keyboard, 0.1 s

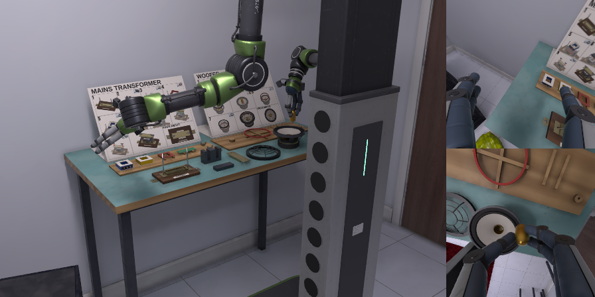R 288 532 1843, 0 100 1, 57 -1 82, 14, tips 0 -16 145, 12 15 147, -12 16 146. L -348 468 1353, -63 61 47, 53 -10 84, 126, tips 0 75 145, 12 -74 147, -12 -74 147. Base. Camera 659, 0 35 94, 100 1 0

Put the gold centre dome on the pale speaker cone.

R> a5 s13 q4 x14
